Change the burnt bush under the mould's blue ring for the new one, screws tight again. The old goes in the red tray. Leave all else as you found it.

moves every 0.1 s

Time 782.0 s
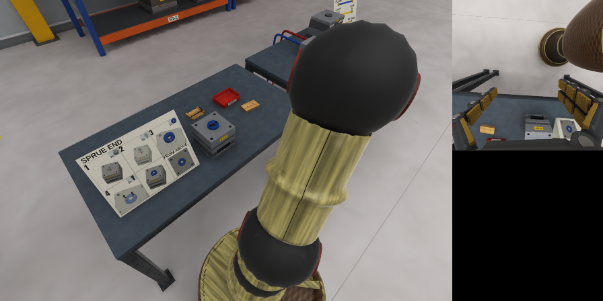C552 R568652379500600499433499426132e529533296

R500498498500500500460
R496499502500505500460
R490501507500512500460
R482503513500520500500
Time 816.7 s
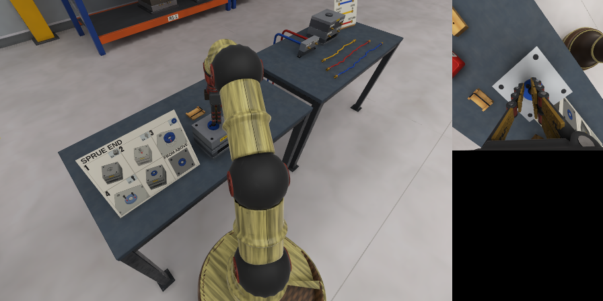C552 R488686443500600500495500400016e505566351

R501498498500558500500
R501498498500558500500
R500498498500559500500
R500498498500559500500
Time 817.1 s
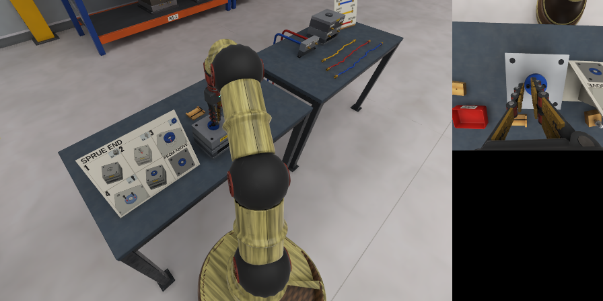C552 R489686442500600500423500436016e505566351

R500498498500559500500
R501498498500559501500
R501498498500559501500
R501498498500558500500
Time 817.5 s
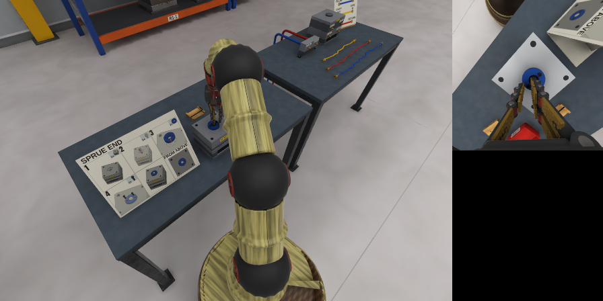C552 R489686442500600500401500514016e506566351

R500498498500558500500
R499499497500559500500
R499498497500559501500
R500498498500559501500
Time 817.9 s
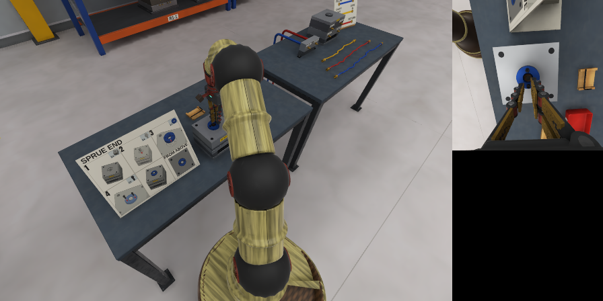C552 R489686442500600500444500583016e505566351

R500498499500559500500
R500498498500559500500
R499498498500558500500
R499499498500557500500
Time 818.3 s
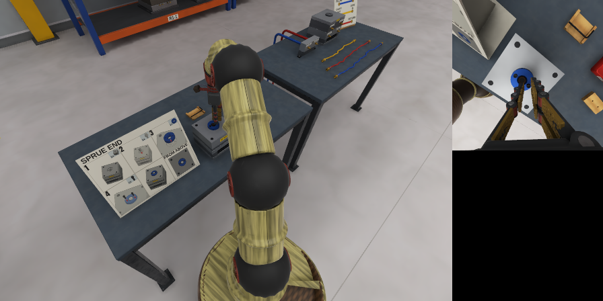C552 R488686442500600500524500597016e505566351

R499500499500549500500
R500500499501539500484
R500500499501523500500
hold
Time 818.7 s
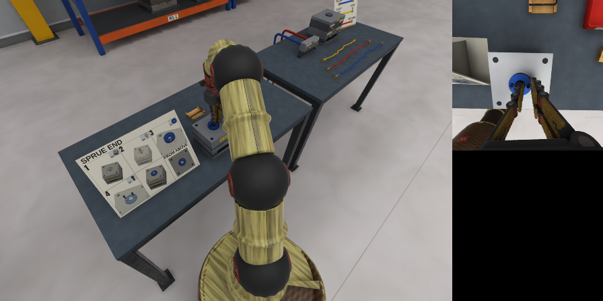C552 R488687442500600500570500571016e505566351

R500498498500501500500
hold
hold
hold
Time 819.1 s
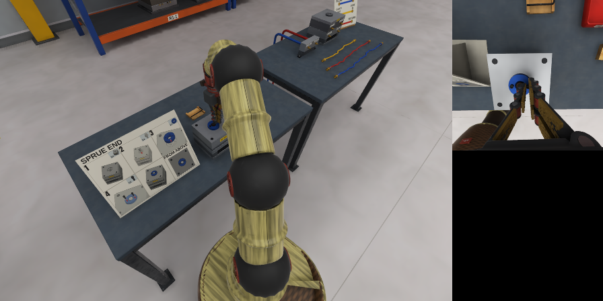C552 R488687442500600500573500569006e505566351

hold
R501498498500497500500
R501498498500479500500
R501498497500458500500
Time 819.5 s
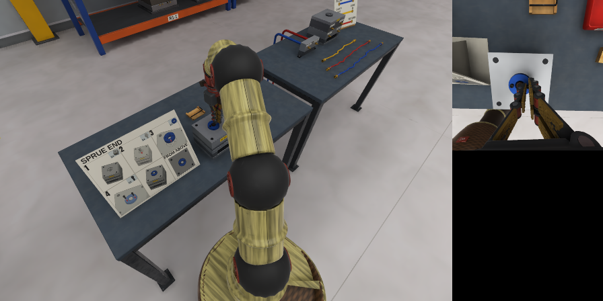C552 R488687442500600500565500576005e505566351

R501498497500445500500
R501498498500442499500
R501498498500441499500
R501498498500440499500
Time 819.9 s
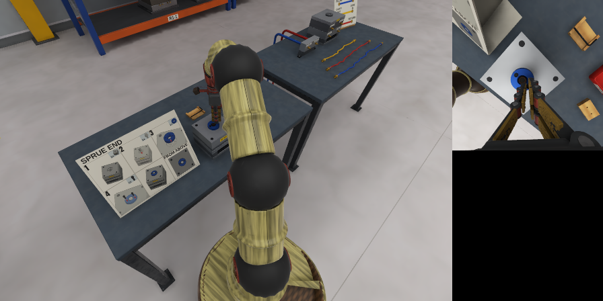C552 R488687442500600500491500600005e505566351

R501498498500441500500
R501498498500441500500
R501498499500441499500
R500498499500441499500
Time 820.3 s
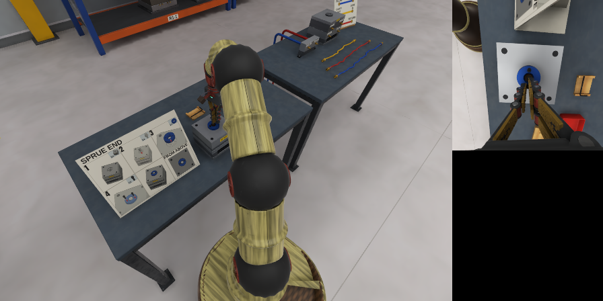C552 R489687442500600500420500560005e506566351

R500498499500441499500
R500498498500441500500
R500498498500441500500
R500498498500442500500
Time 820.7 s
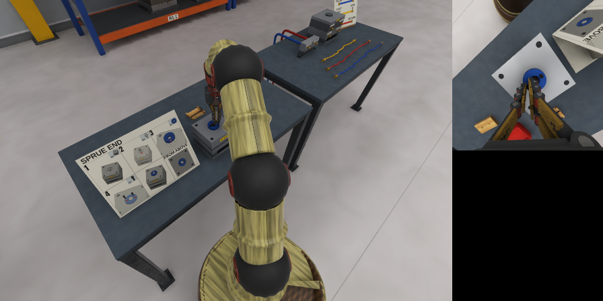C552 R489687442500600500402500481005e505566351

R500498498500442499500
R499498498500441499500
R499498498500441500500
R499498498500441500500
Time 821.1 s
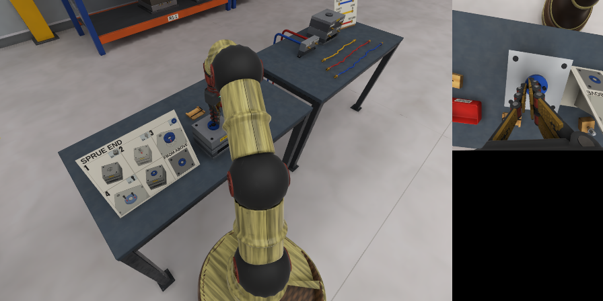C552 R489687443500600500439500420005e505566351

R499498497500441500500
R499498497500441499500
R500498497500442499500
R500498497500441500500
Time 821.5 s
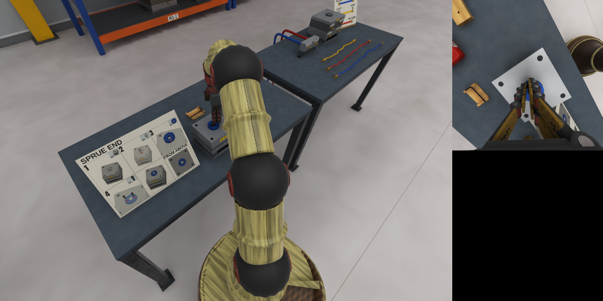C552 R488687442500600500528500404005e505566351

R500498497500441500500
R500498497500441500500
R500498497500442499500
R500498497500444499500
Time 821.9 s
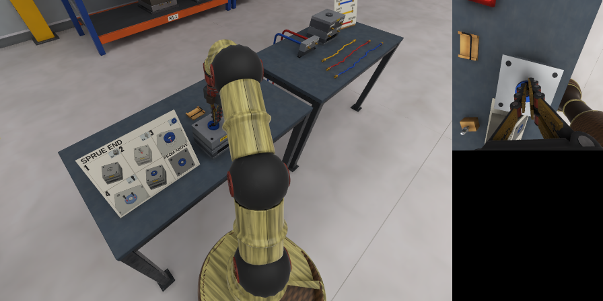C552 R488686442500600500590500456005e505566351

R500497497500462500500
R501497497500484500500
R501496498
hold
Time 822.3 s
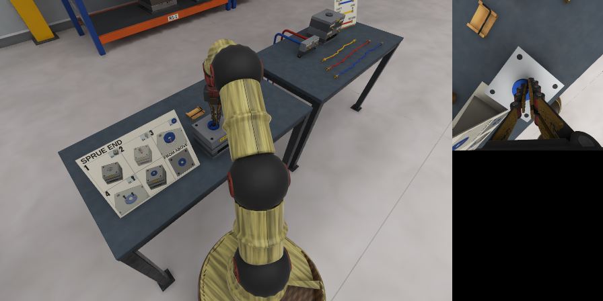C552 R488686442500600500599500489005e505566351

hold
R500497498
hold
hold
R500500498
